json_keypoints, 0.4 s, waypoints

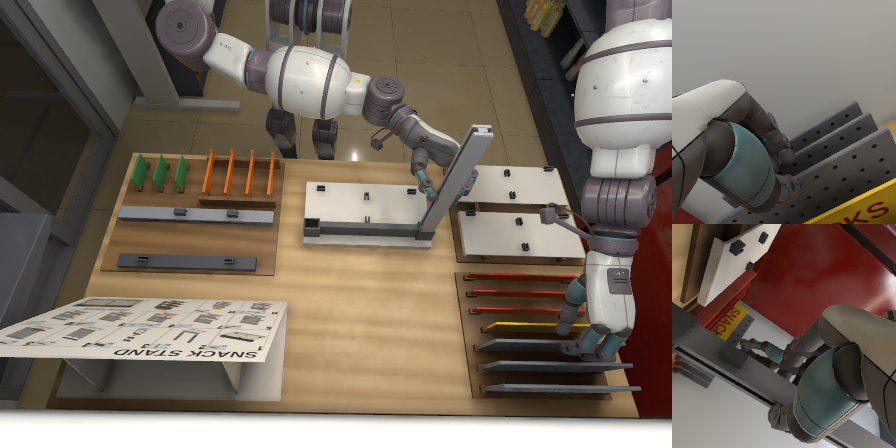R 630 466 1045, 98 20 3, -20 98 -2, 23, tips 21 37 153, 29 80 154, 5 80 154. L 837 729 993, 31 6 -95, -93 -20 -32, 15, tips 22 -40 153, 30 -76 155, 6 -76 154. Base. Camera 1056 322 1639, -46 -7 -89, -23 97 4
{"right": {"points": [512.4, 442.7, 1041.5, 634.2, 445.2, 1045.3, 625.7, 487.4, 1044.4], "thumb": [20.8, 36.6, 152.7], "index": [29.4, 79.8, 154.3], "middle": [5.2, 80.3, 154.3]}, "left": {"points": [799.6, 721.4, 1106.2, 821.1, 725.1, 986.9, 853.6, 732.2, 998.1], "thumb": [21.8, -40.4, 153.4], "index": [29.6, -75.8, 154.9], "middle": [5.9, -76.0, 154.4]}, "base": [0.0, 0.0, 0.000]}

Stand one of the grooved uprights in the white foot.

{"right": {"points": [511.8, 443.2, 1038.7, 632.1, 452.7, 1043.8, 626.6, 480.7, 1043.2], "thumb": [21.5, 44.6, 150.7], "index": [29.3, 73.7, 152.8], "middle": [5.7, 77.3, 153.3]}, "left": {"points": [800.8, 720.8, 1107.2, 821.7, 725.1, 987.9, 853.8, 731.9, 998.8], "thumb": [21.8, -40.1, 153.3], "index": [29.6, -76.0, 154.9], "middle": [5.9, -76.0, 154.6]}, "base": [0.1, 0.2, 0.000]}
